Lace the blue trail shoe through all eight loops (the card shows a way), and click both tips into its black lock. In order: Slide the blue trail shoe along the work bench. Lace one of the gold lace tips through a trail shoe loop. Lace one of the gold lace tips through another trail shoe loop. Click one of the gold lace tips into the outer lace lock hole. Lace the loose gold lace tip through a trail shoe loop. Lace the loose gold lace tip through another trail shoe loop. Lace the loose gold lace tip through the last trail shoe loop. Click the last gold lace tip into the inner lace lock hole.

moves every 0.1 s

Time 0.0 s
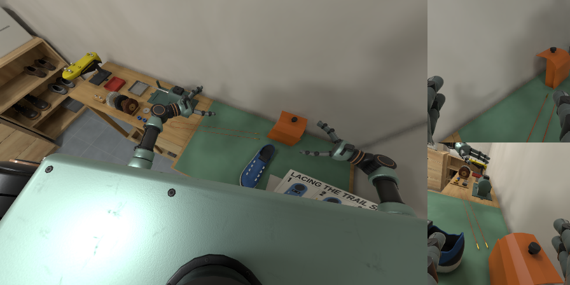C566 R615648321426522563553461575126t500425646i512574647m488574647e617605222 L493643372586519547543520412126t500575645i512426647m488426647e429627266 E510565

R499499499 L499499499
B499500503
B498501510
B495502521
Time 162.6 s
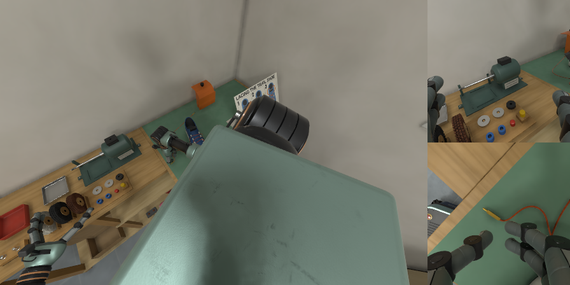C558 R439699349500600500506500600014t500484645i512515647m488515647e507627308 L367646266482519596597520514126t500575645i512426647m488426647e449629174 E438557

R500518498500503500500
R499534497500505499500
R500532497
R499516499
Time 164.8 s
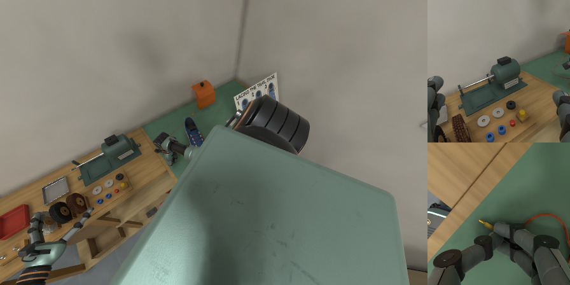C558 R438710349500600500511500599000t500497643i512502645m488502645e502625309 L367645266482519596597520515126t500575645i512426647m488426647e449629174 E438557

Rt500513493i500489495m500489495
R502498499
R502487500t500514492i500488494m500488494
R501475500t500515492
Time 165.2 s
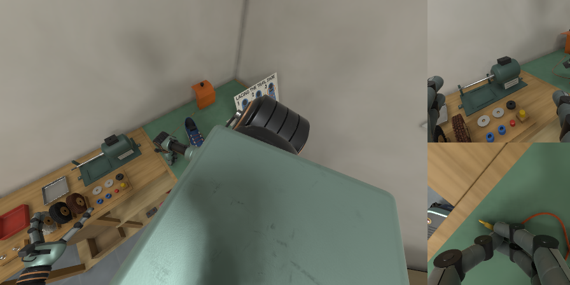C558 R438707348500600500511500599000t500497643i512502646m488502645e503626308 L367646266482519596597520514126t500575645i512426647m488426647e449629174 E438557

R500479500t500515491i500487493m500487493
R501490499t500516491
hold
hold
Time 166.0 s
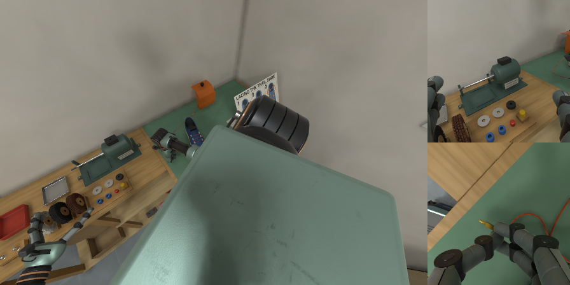C558 R439698351498600508502492600000t500497643i512502646m488501645e507627307 L367646266482519596597520514126t500575645i512426647m488426647e449629173 E438557

R514451520521477503500
R523459516520479501500
R530469515519480501500
R534475518519478501500
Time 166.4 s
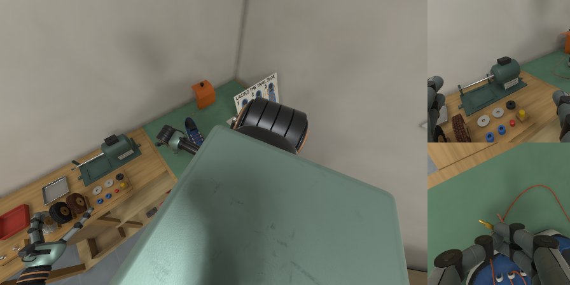C558 R448682359489594533473465590000t500497643i512502646m488501645e522630303 L367646266482519596597520514126t500575645i512426647m488426647e449629174 E438557

R533472528523474502500
R529465537529471504500
R523463535531468504500
R519468526529467503500
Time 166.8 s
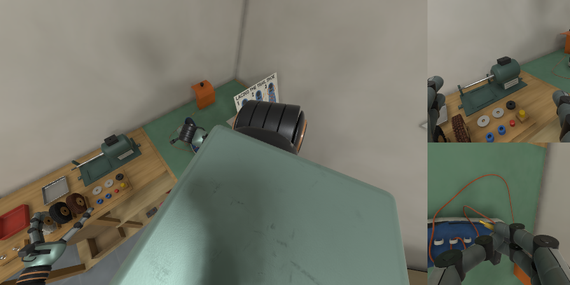C558 R458668373466574558444435551000t500497643i512502646m488501645e548625309 L367645266482519596597520514126t500575645i512426647m488426647e449629174 E438557

R520480517524471502500
R525493513519477501500
R531503513515482501500
R532508514512486502500
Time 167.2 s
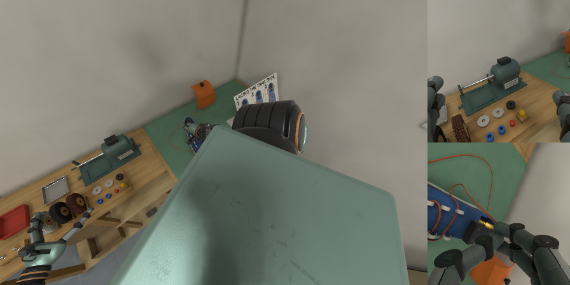C558 R468666379446558561435426514000t500497643i512502646m488501645e570609320 L367646266482519596597520514126t500575645i512426647m488426647e448629174 E438557

R522507509507491502500
R509502503
hold
hold
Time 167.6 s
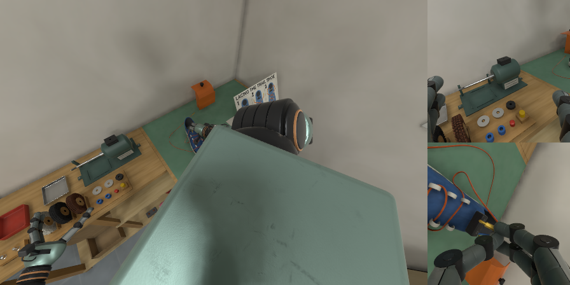C558 R471667381442555560435424507000t500497643i512502646m488501645e575602324 L366646266482519596597520514126t500575645i512426647m488426647e448629174 E438557

hold
hold
hold
hold
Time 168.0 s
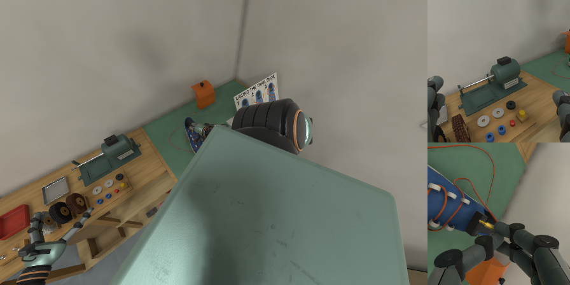C558 R472667381442555560435424507000t500497643i512502646m488501645e575602324 L367645266482519596597520514126t500575645i512426647m488426647e448629174 E438557

hold
hold
hold
hold
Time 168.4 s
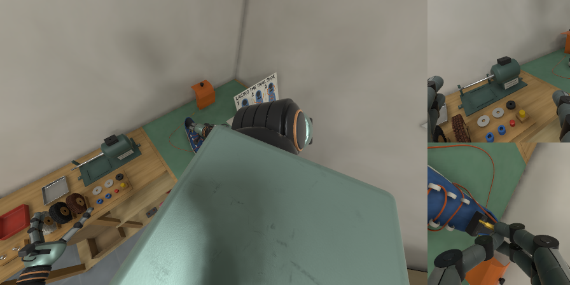C558 R472667381442555560435424507000t500497643i512502646m488501645e575602324 L367646266482519596597520514126t500575645i512426647m488426647e449629174 E438557

hold
hold
hold
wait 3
R505494516509505504500t500519488i500484491m500484491
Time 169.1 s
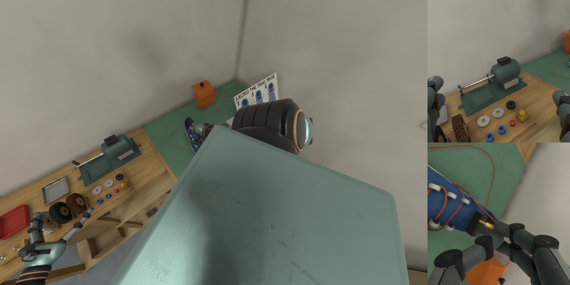C558 R472667381442555561435424507000t500497643i512502646m488501645e575602324 L367646266482519596597520514126t500575645i512426647m488426647e448629174 E438557

R509490532517510508500t500524483i500479487m500480488
R510488535520511511500t500525483
R507487527519509511500i500478487m500480488
R504489518518505510500
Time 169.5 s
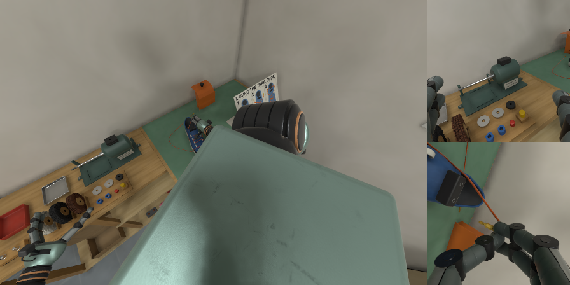C558 R475662395446528580447416494000t500498643i512502645m488500645e571609319 L367645266482519596597520514126t500575645i512426647m488426647e448629174 E438557

R502492511517502509500t500524483m500480488
R500496505514500508500
R497498501512498507500
R495502497511497505500
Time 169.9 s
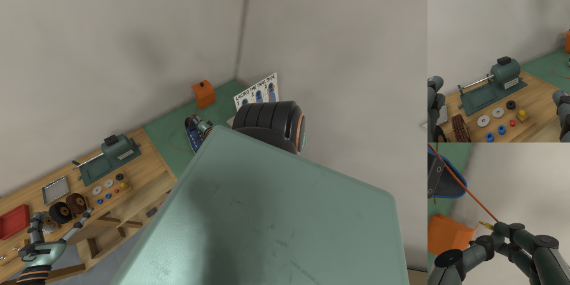C558 R474660398444506583456413477000t500498643i512502645m488499645e566615314 L367645266482519596597520514126t500575645i512426647m488426647e448629174 E438557

R494506494509496504500
R493509492507495504500
R493510492505495503500
R493513492503495501500
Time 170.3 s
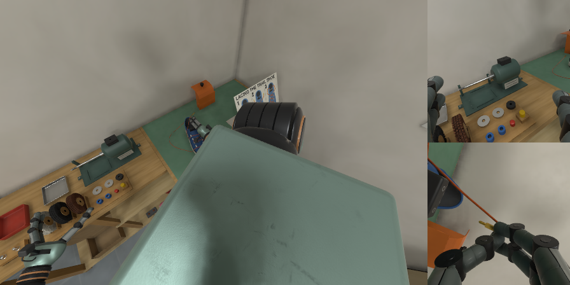C558 R471664395439496579462414466000t500498643i512502645m488499644e560620310 L367646266482519596597520515126t500575645i512426647m488426647e449629174 E438557

R494515492502495501500
R495516492501496501500
R496517493500497500500
R498516496500498500500
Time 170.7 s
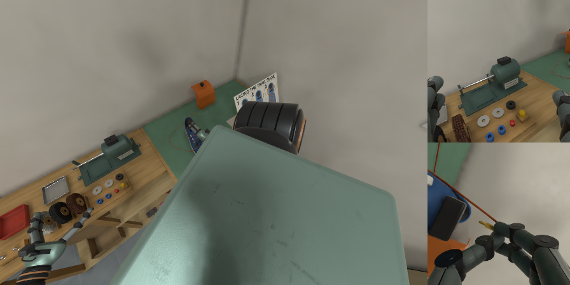C558 R469672392435495576464414463000t500498643i512502645m488499644e554623308 L367646266481519596597520515126t500575645i512426647m488426647e449629174 E438557

R500514498
R501509499
hold
hold
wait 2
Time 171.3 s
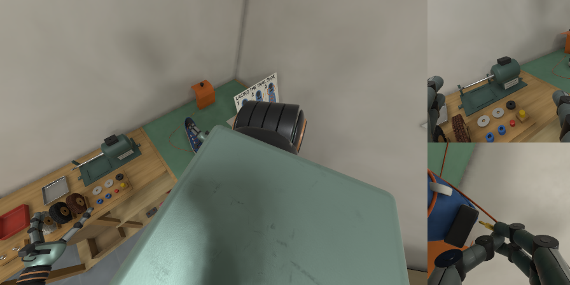C558 R469675392434495575465414463000t500498643i512502645m488499644e551625308 L367645266482519596597520514126t500575645i512426647m488426647e449629174 E438557

hold
R500500499
R500501499
R500502499
R501503500
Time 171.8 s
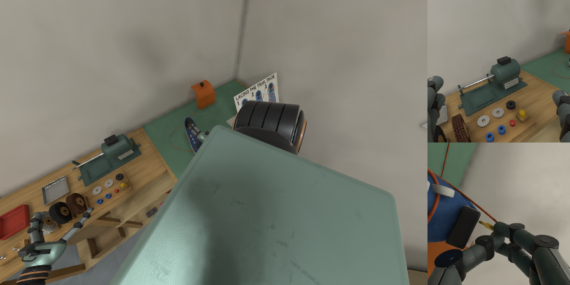C558 R469676392434495575464414463000t500498643i512502645m488499644e550625307 L367646266482519596597520514126t500575645i512426647m488426647e449629174 E438557

R501503500
R501503499
R501504499
R501504499i500479488
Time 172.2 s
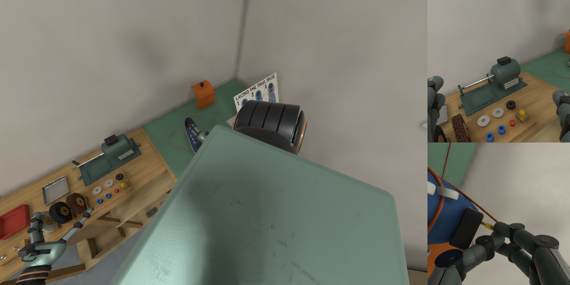C558 R468676392434494575465414463000t500499643i512502645m488499644e549625308 L367646266482519596597520515126t500575645i512426647m488426647e448629174 E438557

Rt500523484m500481489
hold
hold
R502505499499500500500t500522485i500480488m500483489
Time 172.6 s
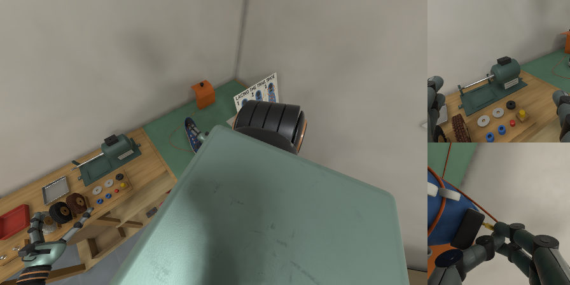C558 R468677392434494575465414462000t500499643i512502646m488499645e548626308 L366646266482519596597520515126t500575645i512426647m488426647e448629174 E438557

R502507499498500501500
R502509499497500502500
R502509499
R502507499498501500500
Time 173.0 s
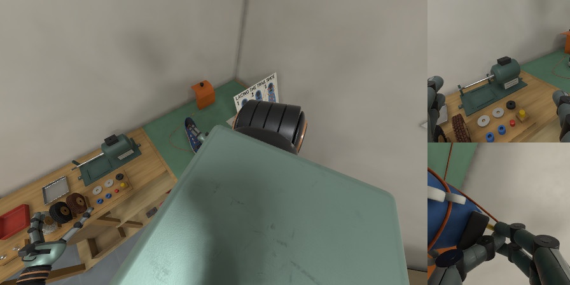C558 R468678393434493575467413464000t500499643i512503646m488499644e546626309 L366646266482519596597520515126t500575645i512426647m488426647e448629174 E438557

R502505499t500522485i500478488m500482489
hold
hold
R502503499t500520486i500480489m500483490
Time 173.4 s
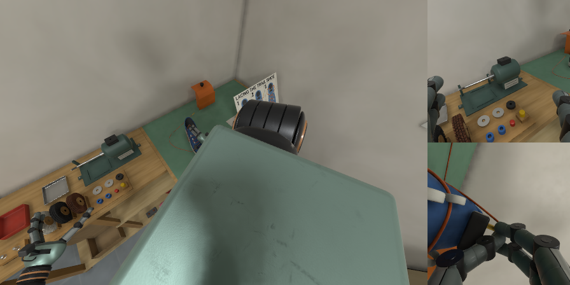C558 R468679393435494576467412465000t500500643i512503646m488499644e546626308 L366646266482519596597520515126t500575645i512426647m488426647e448629175 E438557

R502501499
R502499499
R502497499
Rt500521486
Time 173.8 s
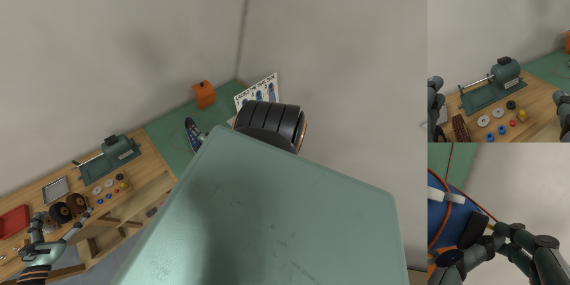C558 R469678392435495576466412466000t500499643i512503645m488499644e548626307 L367646266482519596597520514126t500575645i512426647m488426647e449629174 E438557

Ri500480489
hold
Rt500521486m500484490
Rt500520487i500481490m500484491
Rm500485491
Rt500519487i500482490
Rt500512492i500489493m500492495
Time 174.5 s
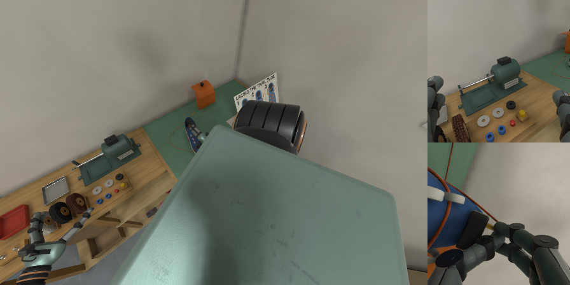C558 R469678392435495576466412466000t500499643i512502646m488499645e548626307 L367645266482519596597520514126t500575645i512426647m488426647e449629174 E438557

R503498497t500497499i500503499m500505500
R509497490t500486502i500512501m500515502
R516496483499500500500t500485503i500514502m500514502
R521490481494500497500t500488503i500513502m500512502
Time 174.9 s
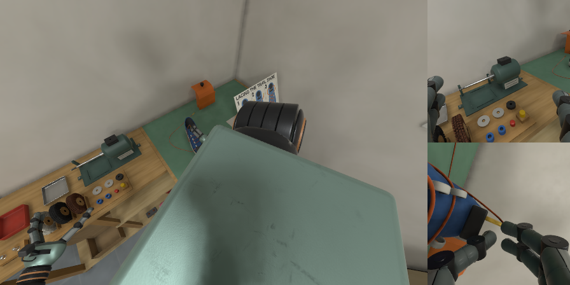C558 R473677388435496576466412467009t500486645i512513647m488512646e553625305 L367646266482519596597520514126t500575645i512426647m488426647e449629174 E438557

R522483483488501495500i500506500
R513476491487501493500i500501500
R500472500491501493500
R492472509496501493500
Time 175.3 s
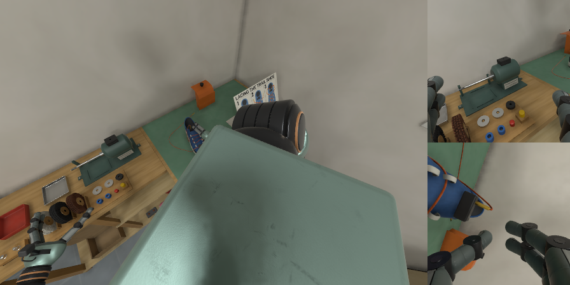C558 R476668386437514576457412481015t500484646i512516647m488516647e568616307 L366645266482519596597521514126t500575645i512426647m488426647e448629174 E438557

R491475514499502491500
R491480514500502490500
R491482511500500488500
R492485507499499486500
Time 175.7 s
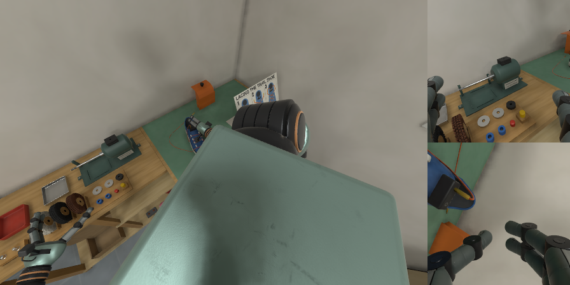C558 R473660391440524577444419482015t500484646i512516647m488516647e572610316 L367646266482519596597520514126t500575645i512426647m488426647e449629174 E438557

R493489505499497485500
R492492503500496483500
R493494501500495481500
R494496499500493479500
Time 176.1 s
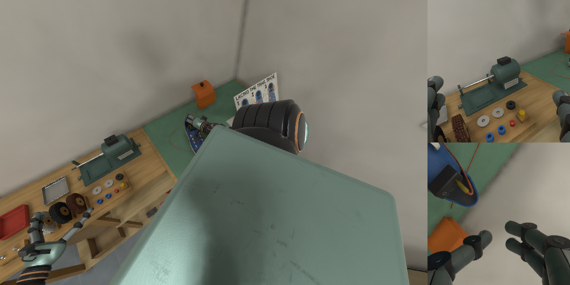C558 R469658392444539573427435479015t500484646i512516647m488516647e572605324 L367646266482519596597520514126t500575645i512426647m488426647e448629174 E438557

R497498499501492477500
R500500498501491474500
R502501497501489472500
R506503496501487469500
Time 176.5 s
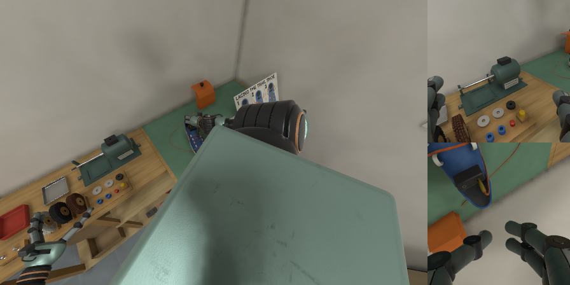C558 R469659391452558566412465467015t500484646i512516647m488516647e570600332 L367645266482519596597520515126t500575645i512426647m488426647e449629174 E438557

R510504496501486467500
R515503496500484464500
R520502495498482462500
R525500494497479459500
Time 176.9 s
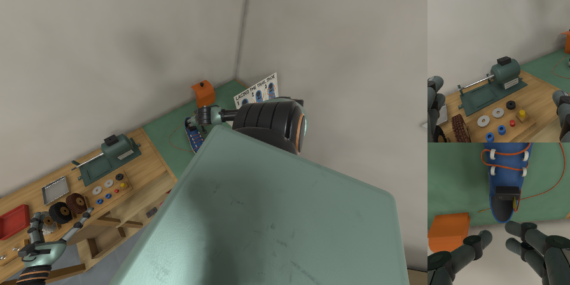C558 R477661390473578556416510446015t500484646i512516647m488516647e568595339 L367645266481519596597520515126t500575645i512426647m488426647e449629174 E438557

R530497493495477457500
R523496494495483470500
R511497497497493486500
hold
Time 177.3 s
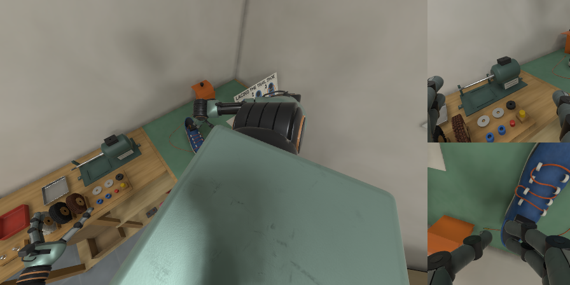C558 R484660388492587548436533430015t500484646i512516647m488516647e565592343 L367645266482519596597520514126t500575645i512426647m488426647e449629174 E438557

hold
hold
B499497504
B496488514
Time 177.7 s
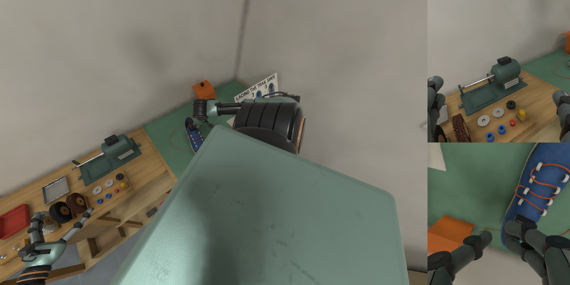C558 R484660388492587548436533431015t500484646i512516647m488516647e565593343 L367646266482519596597520515126t500575645i512426647m488426647e448629174 E438557

B491477527
B487465539
B485457549
B483448558
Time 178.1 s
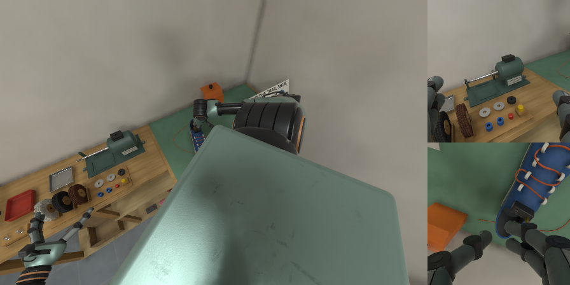C558 R484660388492587548436533431015t500484646i512516647m488516647e566592341 L367645266482519596597520514126t500575645i512426647m488426647e446629174 E438557

B480441566
B479437571
B479433577
B479433577
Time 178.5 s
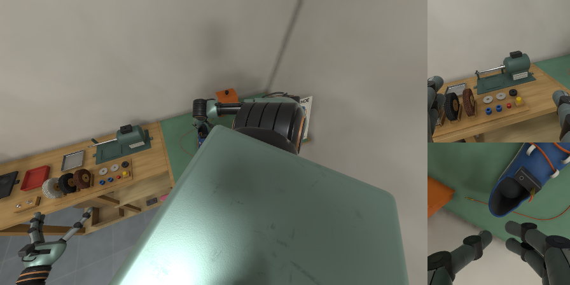C558 R484660388492587548436533431015t500484646i512516647m488516647e565593339 L366645266482519596597520514126t500575645i512426647m488426647e444629174 E438557

B479434576
B479435575
B481439570
B482447560
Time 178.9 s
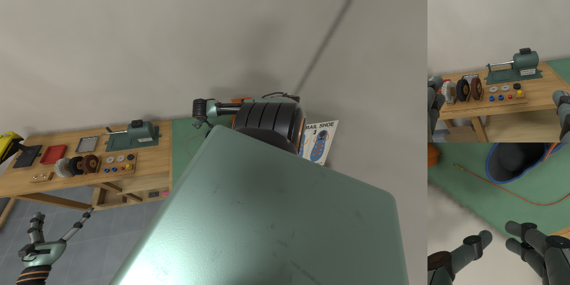C558 R484661388492587548435532431015t500484646i512516647m488516647e564593339 L366645266481519596597521514126t500575645i512426647m488426647e444629173 E438557

B484455552
B487464542
B491474531
B494485518
